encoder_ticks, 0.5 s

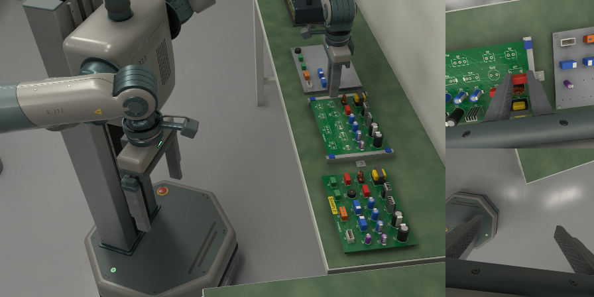R joints 7 123 10 116 128 -90 27, 387 -463 266, 0 0 -100, 0 -100 0, 128. L joints 113 41 -112 108 -75 80 89, 576 217 71, -1 1 -100, -45 89 1, 25. Torso joints 598. Base. Camera 805 -1031 1039, -32 65 -69, 93 37 -7
2129,3452,2167,3372,3500,1024,2359,128,3332,2513,779,3277,1189,2953,3062,25,598,0,0,2048

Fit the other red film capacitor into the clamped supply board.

2129,3451,2167,3372,3500,1023,2359,128,3312,2502,776,3274,1171,2933,3073,0,598,0,0,2048
